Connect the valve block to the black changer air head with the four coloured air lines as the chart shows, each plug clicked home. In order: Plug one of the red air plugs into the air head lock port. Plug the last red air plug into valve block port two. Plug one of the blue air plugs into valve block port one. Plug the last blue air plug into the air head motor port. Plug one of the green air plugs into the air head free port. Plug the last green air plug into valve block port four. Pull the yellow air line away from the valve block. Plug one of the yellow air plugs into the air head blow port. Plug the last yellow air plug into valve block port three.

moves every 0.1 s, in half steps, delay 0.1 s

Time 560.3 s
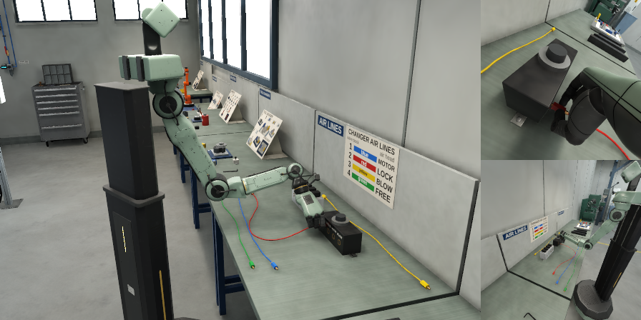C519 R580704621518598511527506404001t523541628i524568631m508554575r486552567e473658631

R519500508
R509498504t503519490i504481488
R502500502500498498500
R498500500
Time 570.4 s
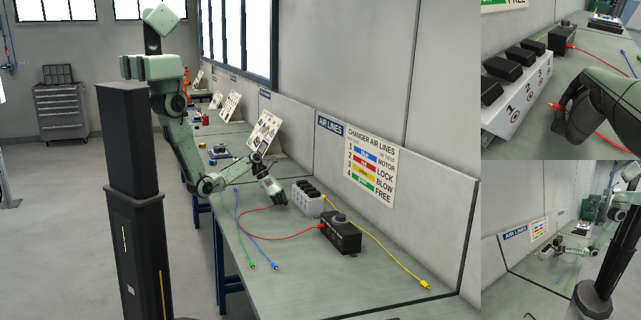C519 R550706690542589518528506404001t524541628i524568632m508554576r486552567e453662647

Rt501514493i503485491m500500499r500500499
Rt500510495i502489494
R506498501499500506500t500509496i501490494
R512496502496500509500
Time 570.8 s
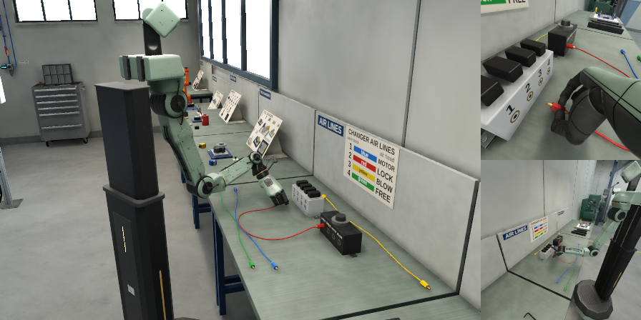C519 R551706689541589518528506404001t523540629i525568632m508554575r486552566e453662647

R516496503495500513500m500500501r500500501
R518496504495500515500
R520494504497498516500
R517496506496498518500
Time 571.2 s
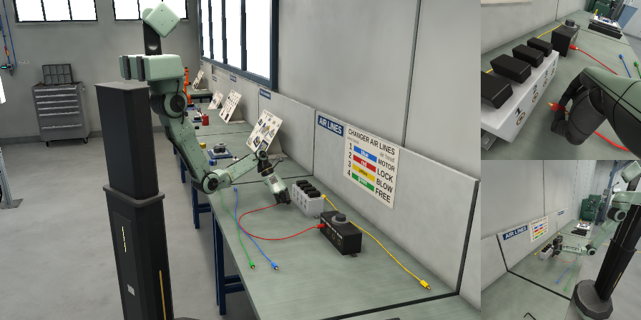C519 R553705690534593515527505404002t523540629i524568632m508554575r486552567e459660652

R518496504494500517500
R520494504495500515500t501511495i502489494
R516494503497498514500t501510495i502490494
R512494502498498512500
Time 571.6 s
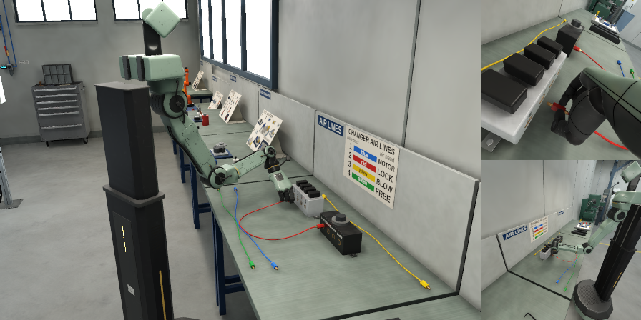C519 R557704691521597511527505404002t523540629i524568632m508554576r486552567e467655657

R506496501
R502498500
hold
hold
R506502499
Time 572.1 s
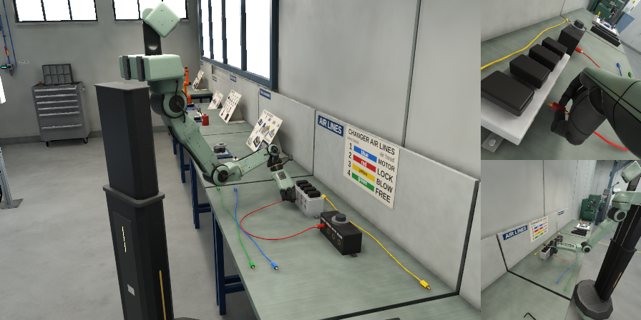C519 R558704691516598510528505404002t523540629i524568632m508554576r486552567e471653659

R512502501
R514500501
R514500503
R510500502
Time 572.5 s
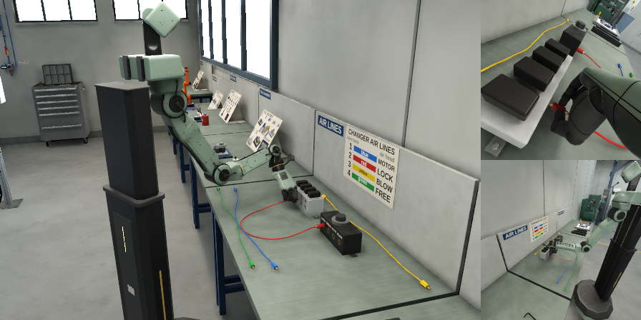C519 R561704691516598510528505404002t523540629i524568632m508554576r486552567e472652659

Rt501511495i502488493
Rt502513494i503486492
Rt502515492i504484490
R505500503500502500500t502518491i504481488
R519500508500506498500t503520489i505480486
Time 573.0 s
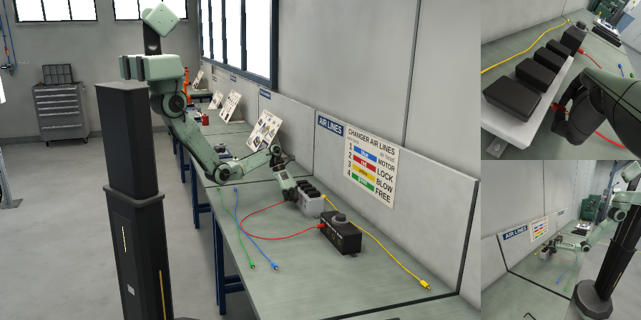C519 R561704692516598510528505404002t523540628i524568632m508554576r486552567e473652660

R532500513500508498500
R530498513
Rt503520490
R509498506
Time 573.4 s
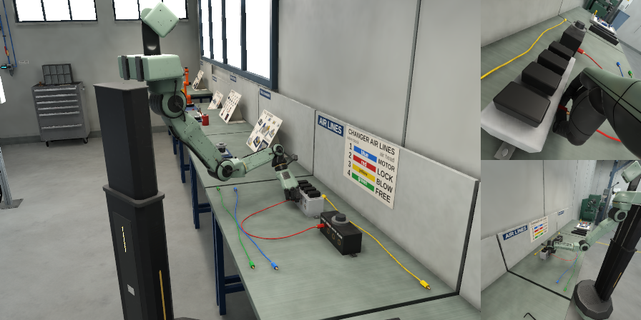C519 R564704693517598509524505403001t520541628i524568632m508554576r486552567e476649662

R502500502
R498500500
R496500499500500500500
hold
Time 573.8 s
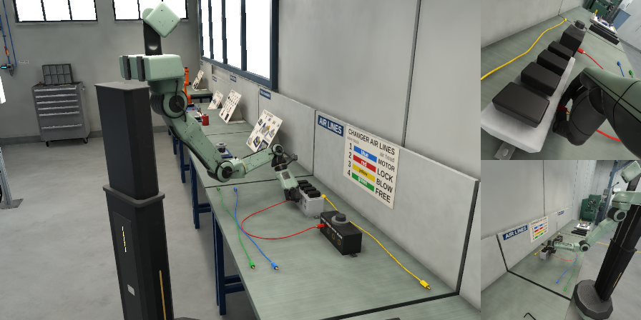C519 R564704693518598510524505403001t521541628i524568632m508554576r486552567e475650662

Rt504518491i504481488
Rt504519490i505480487
Ri505480486
Rt502514493i503485491
Rt501505498i501495497
Rt500499500i500501500
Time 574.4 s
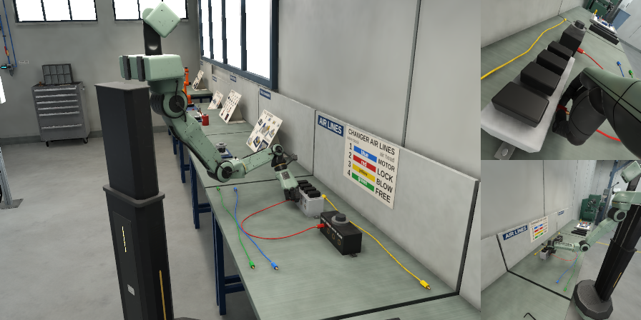C519 R563704693518598510524505403001t521541628i524568632m508554576r486552567e475650661

hold
Rt500499500
Rt500499500i500501500
Rt500496500i500503500
Rt499495500i499504500
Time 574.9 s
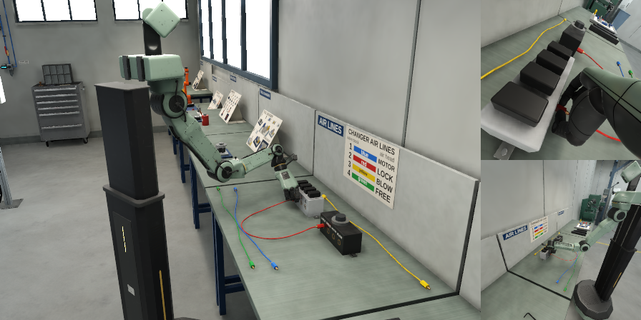C519 R563704693518598510524505403004t522539628i524570632m508554576r486552567e475650661

Rt499497500i499504500
Rt500500501i499503499m500499505r500498504
R500498500t501502500m500499507r500499506
R498482500t501503500i500500499m500500507r500499506
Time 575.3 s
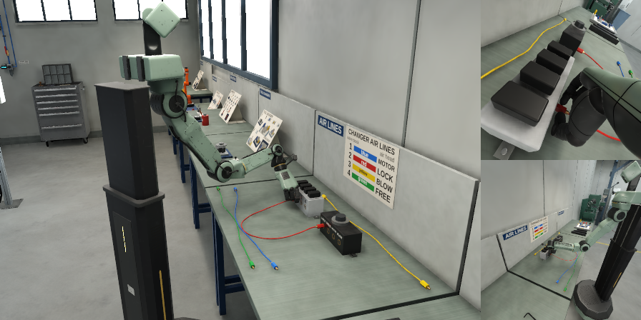C519 R563704693518598510524505403009t521536629i524575632m508553578r486551569e475650661

R492462500500498498500t501501500i500500499m500500507r500499507
R472448508501492496500m500500506
R449444518502486492500t501498500i500502500m500500503r500498505
R426454529503478486500t500498500m500500502
